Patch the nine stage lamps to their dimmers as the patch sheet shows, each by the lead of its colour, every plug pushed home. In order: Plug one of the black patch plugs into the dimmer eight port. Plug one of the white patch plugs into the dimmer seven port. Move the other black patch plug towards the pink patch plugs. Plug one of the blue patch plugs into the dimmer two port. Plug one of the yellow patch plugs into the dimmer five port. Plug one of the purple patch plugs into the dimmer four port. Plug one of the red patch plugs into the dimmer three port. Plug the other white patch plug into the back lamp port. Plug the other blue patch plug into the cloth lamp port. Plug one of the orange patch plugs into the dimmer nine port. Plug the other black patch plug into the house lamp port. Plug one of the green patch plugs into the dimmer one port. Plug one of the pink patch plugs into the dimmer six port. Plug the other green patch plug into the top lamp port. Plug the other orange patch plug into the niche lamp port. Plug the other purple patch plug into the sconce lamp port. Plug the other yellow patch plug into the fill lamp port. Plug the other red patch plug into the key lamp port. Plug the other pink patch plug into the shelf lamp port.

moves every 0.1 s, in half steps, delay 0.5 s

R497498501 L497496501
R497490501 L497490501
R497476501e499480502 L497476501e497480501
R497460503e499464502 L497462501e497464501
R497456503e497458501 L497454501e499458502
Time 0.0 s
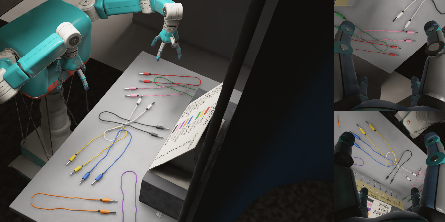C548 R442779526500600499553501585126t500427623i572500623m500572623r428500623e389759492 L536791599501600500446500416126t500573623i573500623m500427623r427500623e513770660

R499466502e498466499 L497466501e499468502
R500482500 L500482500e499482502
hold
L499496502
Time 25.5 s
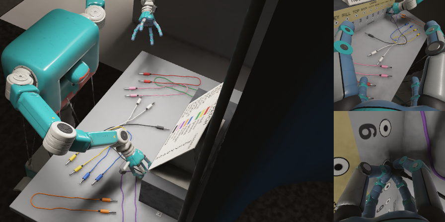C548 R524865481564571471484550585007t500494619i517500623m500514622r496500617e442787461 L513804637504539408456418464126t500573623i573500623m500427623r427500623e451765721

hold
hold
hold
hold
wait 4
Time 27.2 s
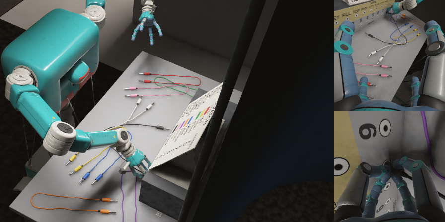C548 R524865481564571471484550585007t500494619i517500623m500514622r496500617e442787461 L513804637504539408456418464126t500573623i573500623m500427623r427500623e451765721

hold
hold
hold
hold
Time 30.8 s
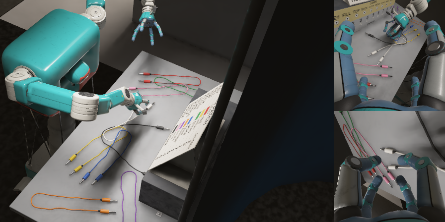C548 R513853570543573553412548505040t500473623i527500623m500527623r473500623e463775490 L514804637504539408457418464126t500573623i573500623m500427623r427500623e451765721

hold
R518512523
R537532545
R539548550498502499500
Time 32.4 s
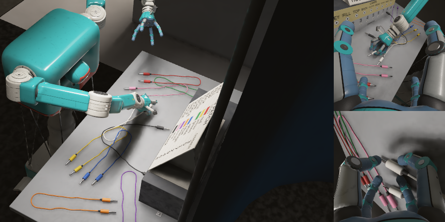C548 R524874587542571557413550501040t500473623i527500623m500527623r473500623e470792509 L514804637504539408457418464126t500573623i573500623m500427623r427500623e451765721

hold
Rt500508500i492500500m500491500r508500500
Rt500511500i488500500m500488500r512500500
R500498500t500511500i488500500m500487500r512500500
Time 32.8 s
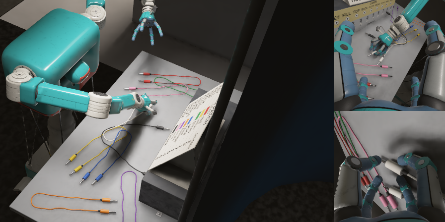C548 R524874587543571556413550503040t500473623i526500623m500526623r473500623e470793508 L514804637504539408457418464126t500573623i573500623m500427623r427500623e451765721

Rt500504500i497500499m500496499r504500499
Rt500504497i491500494m500490494r508500495
Rt500509494i482500489m500481488r515500490
Rt500513491i476500485m500476484r520500487
Rt500510494m500477486r514500491
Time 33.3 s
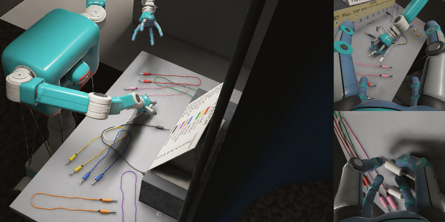C548 R524874587543571556413550503024t500481623i519500624m500519624r481500623e470793508 L514804637503539408457418464126t500573623i573500623m500427623r427500623e451765721

Rt500505497m500478487r508500496
Rr506500497
hold
Rr506500496
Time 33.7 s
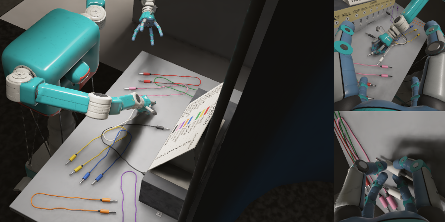C548 R524874587543571556413550503010t500492618i517500622m500515622r495500616e470793508 L514804637503539408457418464126t500573623i573500623m500427623r427500623e451765721

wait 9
Re497522486
Re492538473
Re489548469
Re488556473
R498498499e483564473
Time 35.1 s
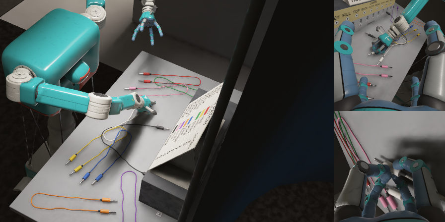C548 R524874587543571556413550503010t500492618i517500622m500515622r497500615e470793508 L514804637504539408457418464126t500573623i573500623m500427623r427500623e451765721

Re480568476
Re477572483
R500498500e474576491
Re470576498
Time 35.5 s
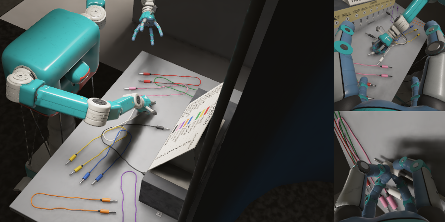C548 R524874587543571556413550503010t500492618i517500622m500515621r497500615e468803502 L514804637504539408457418464126t500573623i573500623m500427623r427500623e451765721

Re468574504
R498478499e480544502
R499452497
R498426499
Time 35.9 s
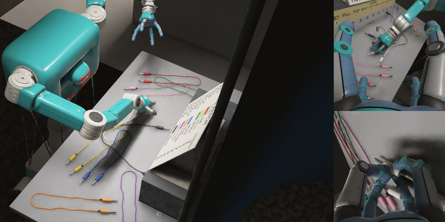C548 R524874587543571556414550502010t500492618i517500622m500515621r497500615e463818499 L514804637504539408457418464126t500573623i573500623m500427623r427500623e451765721

R498408499502500501500
R499398497
R497394497
R496392494m500479487
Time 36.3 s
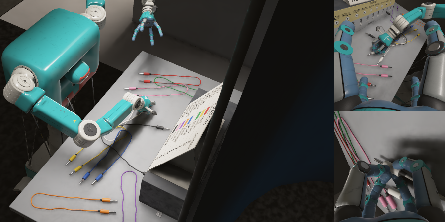C548 R524870586543571556414550503010t500492618i517500622m500515621r497500615e459827498 L514804637503539408457418464126t500573623i573500623m500427623r427500623e451765721

R494392493
R496392489500502500500
R494392489500506500500
R494394484500510500500
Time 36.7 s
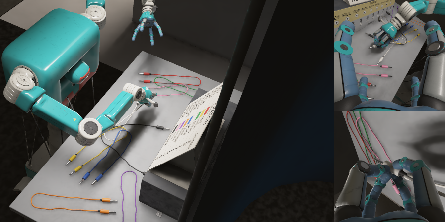C548 R524852586543571556414550503010t500492618i517500622m500515621r497500615e462816495 L514804637503539408457418464126t500573623i573500623m500427623r427500623e451765721

R493396482500512500500
R491396476499514502500
R490398474499516502500
R489402465499522502500
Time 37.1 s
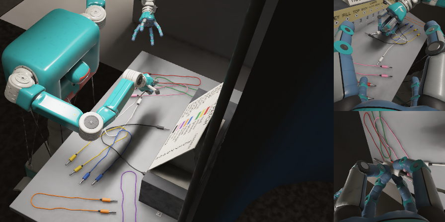C548 R524830584544571556414550504010t500492618i517500622m500515621r497500615e465803493 L514804637503539408457418464126t500573623i573500623m500427623r427500623e451765721

R486406457497526501500
R484414445498530499500
R482428436499534502500
R481452428499540502500
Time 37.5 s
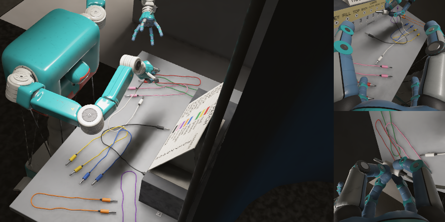C548 R522808579549571551414550513010t500492618i517500622m500515621r497500615e465789491 L514804637503539408457418464126t500573623i573500623m500427623r427500623e451765721

R481474422499544502500
R483500419499544502500
R484520417499542502500
R487538420498540504500
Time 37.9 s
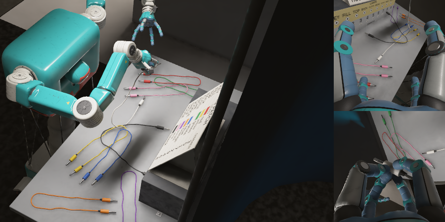C548 R519787566559572537419549533010t500492618i517500622m500515621r497500615e461777486 L514804637503539408457418464126t500573623i573500623m500427623r427500623e451765721

R487548425498538504500
R490558428499536502500
R493566430499534502500
R496574433499532502500
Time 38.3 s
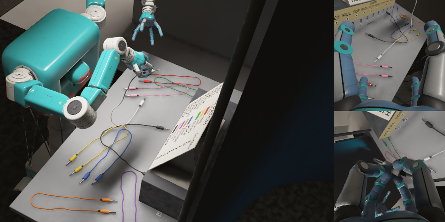C548 R515787549567572517434549557010t500492618i517500622m500515621r497500615e455774477 L514804637503539408457418464126t500573623i573500623m500427623r427500623e451765721

R497576437499532502500
R497580442499528502500
R500582444499526502500
R503584447500524500500
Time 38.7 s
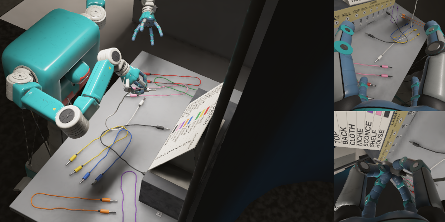C548 R513800532568573498450548572010t500492618i517500622m500515621r497500615e450779469 L514804637503539408457418464126t500573623i573500623m500427623r427500623e451765721

R504586450500522500500
R507588453499520502500
R511590455499518502500
R513592460500512500500
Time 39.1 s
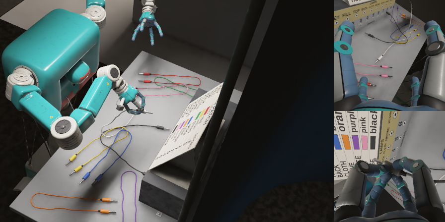C548 R513818519565574484467547581010t500492618i517500622m500515621r497500615e446789464 L514804637503539408457418464126t500573623i573500623m500427623r427500623e451765721

R516592463
R519588467
R521582472
R520568480
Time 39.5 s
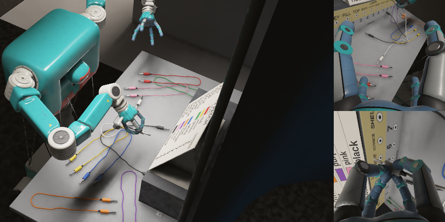C548 R514835509562574475478547585010t500492618i517500622m500515621r497500615e443800461 L514804637504539408457418464126t500573623i573500623m500427623r427500623e451765721

R516552487
R509530493
hold
hold
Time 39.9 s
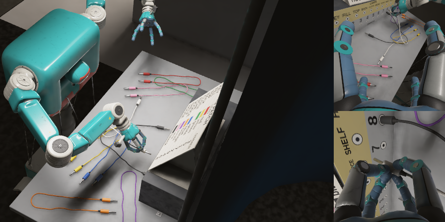C548 R518855501561574473481547586010t500492618i517500622m500515621r497500615e439810461 L514804637504539408457418464126t500573623i573500623m500427623r427500623e451765721

R499496502
hold
hold
hold
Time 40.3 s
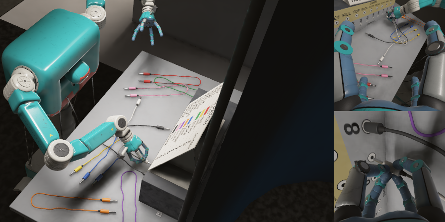C548 R521865499561574473481547586010t500492618i517500622m500515621r497500615e439814462 L514804637504539408457418464126t500573623i573500623m500427623r427500623e451765721

hold
hold
hold
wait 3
R504496500502498505500
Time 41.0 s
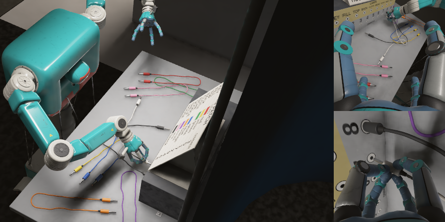C548 R521865499561574473481547586010t500492618i517500622m500515621r497500615e439814462 L514804637503539408457418464126t500573623i573500623m500427623r427500623e451765721

R511494500504496511500
R513492499
R512494498
R508496497502500501500
R508496497
R509496495
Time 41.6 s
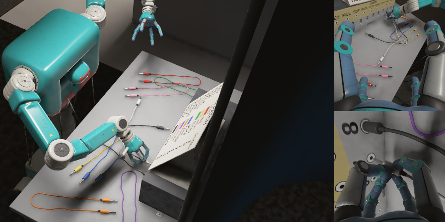C548 R522865499558577475477545586010t500492618i517500622m500515621r497500615e440813462 L514804637504539408457418464126t500573623i573500623m500427623r427500623e451765721

R506496496
R503496499
hold
hold
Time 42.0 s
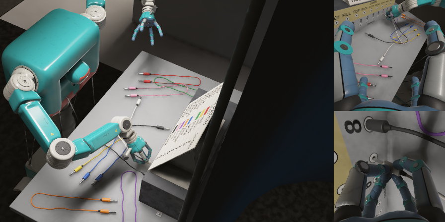C548 R524865498558578476477544587010t500492618i517500622m500515621r497500615e441813463 L514804637504539408457418464126t500573623i573500623m500427623r427500623e451765721

hold
hold
hold
hold
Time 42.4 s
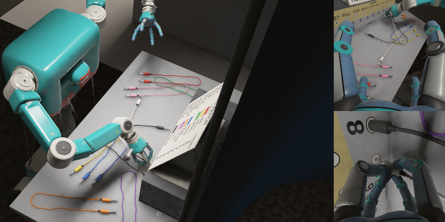C548 R525865497558578476477544587010t500492618i517500622m500515621r497500615e441813463 L514804637504539408457418464126t500573623i573500623m500427623r427500623e451765721

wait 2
R506496496
R515496491t500508494i473500482m500474482r511500492
R523496488t500509494i471500481m500473481r512500491
R526496485t500509494
R529496484
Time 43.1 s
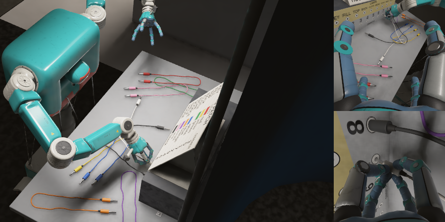C548 R525865497558578476477544587010t500492618i517500622m500515621r497500615e441813463 L514804637504539408457418464126t500573623i573500623m500427623r427500623e451765721

R529494484
R528494486
R520494489
R517494492i471500481
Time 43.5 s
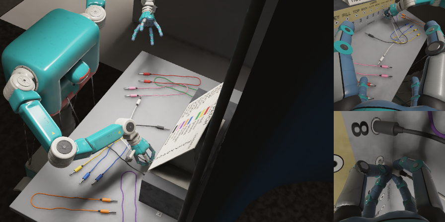C548 R529865495557579476476544587009t500492617i517500622m500515621r498500614e442812464 L513804637504539408456418464126t500573623i573500623m500427623r427500623e451765721

hold
hold
hold
hold
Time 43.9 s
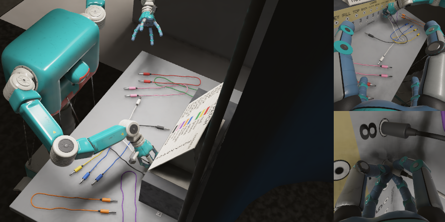C548 R531865494557579476476543587009t500492617i517500622m500515621r498500614e444812465 L513804637504539408456418464126t500573623i573500623m500427623r427500623e451765721

hold
hold
hold
hold
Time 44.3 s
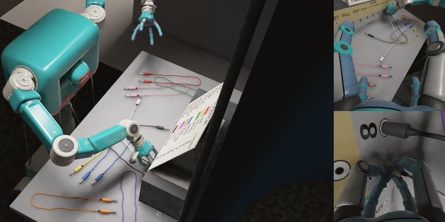C548 R531865494557579476476543587009t500492617i517500621m500515621r498500614e444812465 L513804637504539408456418464126t500573623i573500623m500427623r427500623e451765721

hold
hold
hold
hold
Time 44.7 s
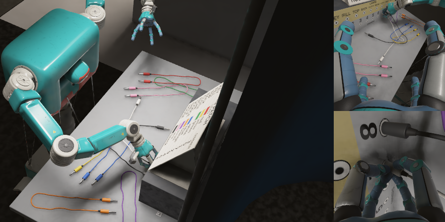C548 R531865494557579476476543587009t500492617i517500621m500515621r498500614e444812465 L513804637504539408456418464126t500573623i573500623m500427623r427500623e451765721

hold
hold
hold
hold
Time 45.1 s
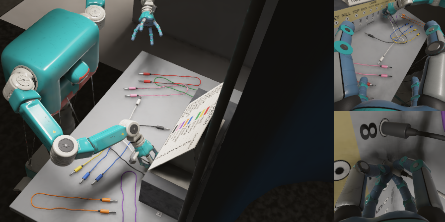C548 R531865494557579476476543587009t500492617i517500621m500515621r498500614e444812465 L513804637504539408456418464126t500573623i573500623m500427623r427500623e451765721

hold
hold
hold
hold
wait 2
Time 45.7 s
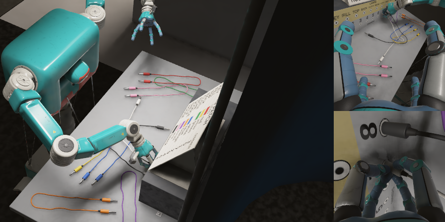C548 R531865494557579476476543587009t500492617i517500621m500515621r498500614e444812465 L513804637504539408456418464126t500573623i573500623m500427623r427500623e451765721

hold
hold
hold
hold
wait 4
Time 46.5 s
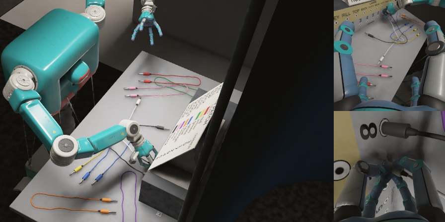C548 R531865494557579476476543587009t500492617i517500621m500515621r498500614e444812465 L513804637504539408456418464126t500573623i573500623m500427623r427500623e451765721

hold
hold
hold
hold
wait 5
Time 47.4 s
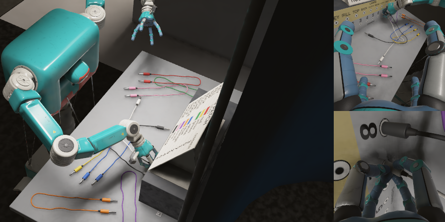C548 R531865494557579476476543587009t500492617i517500621m500515621r498500614e444812465 L513804637504539408456418464126t500573623i573500623m500427623r427500623e451765721

hold
hold
hold
hold
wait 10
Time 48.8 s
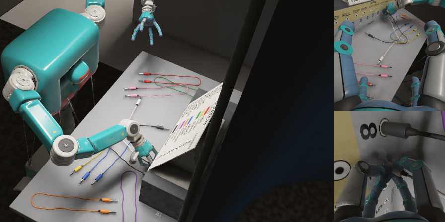C548 R531865494557579476476543587009t500492617i517500621m500515621r498500614e444812465 L513804637504539408456418464126t500573623i573500623m500427623r427500623e451765721

hold
hold
hold
hold
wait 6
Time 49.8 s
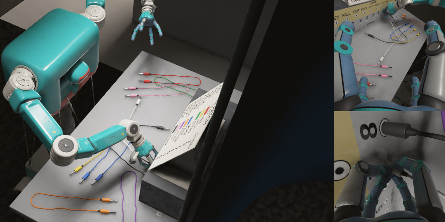C548 R531865494557579476476543587009t500492617i517500621m500515621r498500614e444812465 L513804637504539408456418464126t500573623i573500623m500427623r427500623e451765721

hold
hold
hold
hold
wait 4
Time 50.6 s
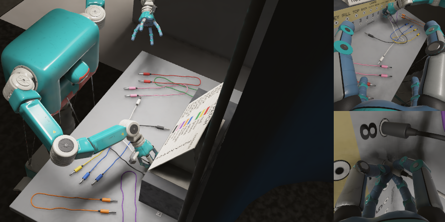C548 R531865494557579476476543587009t500492617i517500621m500515621r498500614e444812465 L513804637504539408456418464126t500573623i573500623m500427623r427500623e451765721

hold
R507494494t500508495i473500483m500474483r509500494
R499494497t500499500i484500491m500485491r498500501
R496488500t500487504i501500499m500503499r483500507
R490480502t500482505i510500501m500511501r476500508
R478466510i511500502m500512502
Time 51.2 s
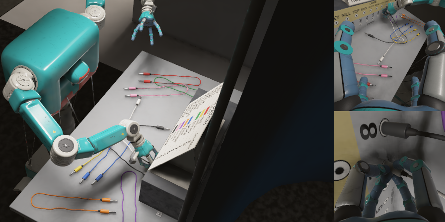C548 R531865494557579476476543587009t500492617i517500621m500515621r498500614e444812465 L513804637504539408456418464126t500573623i573500623m500427623r427500623e451765721

R464456517t500492502r487500503
R459452534498498499500t500497501i504500501m500505501
R458454556499494497500m500501500
R466460574499492497500
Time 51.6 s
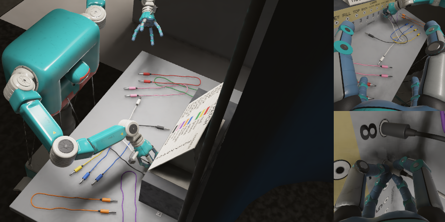C548 R531864494558578476477544587018t500485620i518500621m500517621r491500618e443811464 L514804637503539408457418464126t500573623i573500623m500427623r427500623e451765721

R475466587499490497500
R486476598499488497500
R492482599500488496500
R497488601500488496500
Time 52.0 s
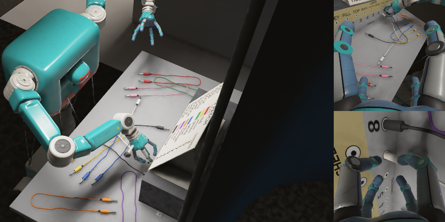C548 R523856500559577476476545586040t500474623i527500623m500527623r474500623e442808462 L514804637503539408457418464126t500573623i573500623m500427623r427500623e451765721

R502492601498488495500
R507500599498488495500
R511508596498486495500
R516520590498486495500
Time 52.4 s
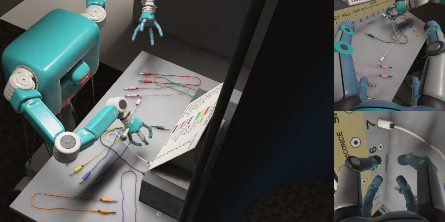C548 R519850519562576480471546584040t500473623i527500623m500527623r474500623e450808470 L514804637503539408457418464126t500573623i573500623m500427623r427500623e451765721

R520530579498488495500
R521536553
R517536527501498498500
R509522508
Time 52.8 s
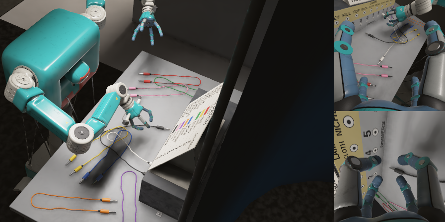C548 R521850544567573486464549580040t500473623i527500623m500527623r474500623e459809484 L514804637504539408457418464126t500573623i573500623m500427623r427500623e451765721

hold
R500496500
hold
R504498500
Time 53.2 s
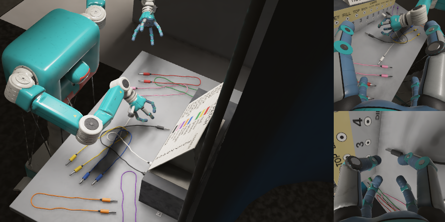C548 R526858556570571489461550577040t500473623i527500623m500527623r474500623e463814494 L514804637504539408457418464126t500573623i573500623m500427623r427500623e451765721

R530512500500498500500
R554528502
R556544500500498500500
R546554500
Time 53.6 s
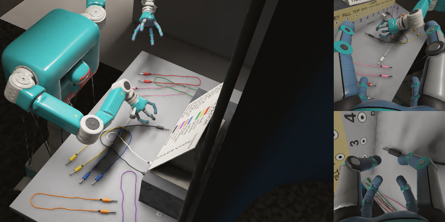C548 R526859556570571489461550577040t500473623i527500623m500527623r474500623e463814495 L514804637504539408457418464126t500573623i573500623m500427623r427500623e451765721

R529548499
R513536499
R504518502
hold
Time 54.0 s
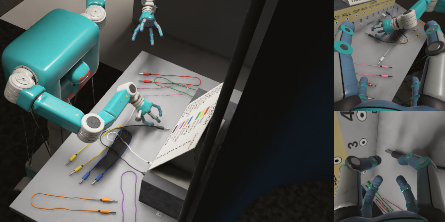C548 R536865556570571490460550577040t500473623i527500623m500527623r474500623e463816499 L514804637504539408457418464126t500573623i573500623m500427623r427500623e451765721

hold
hold
hold
R498498499t500508500i492500500m500492500r508500500
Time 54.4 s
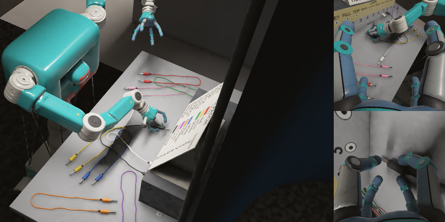C548 R540873556570571490460550577040t500473623i527500623m500527623r474500623e463820502 L514804637504539408457418464126t500573623i573500623m500427623r427500623e451765721

R496498498t500512500i488500500m500488500r511500500
R496498498t500512500i488500500m500488500r512500500
R498498499t500505499i495500499m500495499r505500499
R500498500t500503498i493500496m500493496r506500497
R500498500t500507495i485500491m500484491r513500492
Rt500513491i477500485m500476485r520500487
Rt500511493i477500486
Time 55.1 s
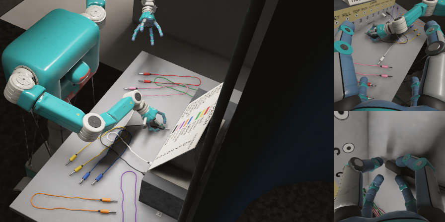C548 R539874555570571490460550577022t500484623i518500624m500519624r482500623e463821502 L514804637504539408457418464126t500573623i573500623m500427623r427500623e451765721

Rt500506496i478500487r509500494
Rr507500496
hold
hold
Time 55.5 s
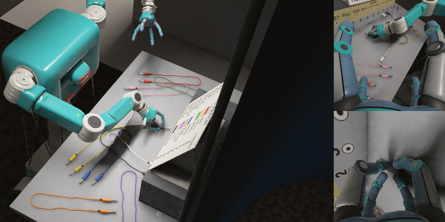C548 R540874555570571490460550577014t500490620i516500622m500517622r492500618e463821502 L514804637503539408457418464126t500573623i573500623m500427623r427500623e451765721

hold
hold
R496470500
R490442502501498498500
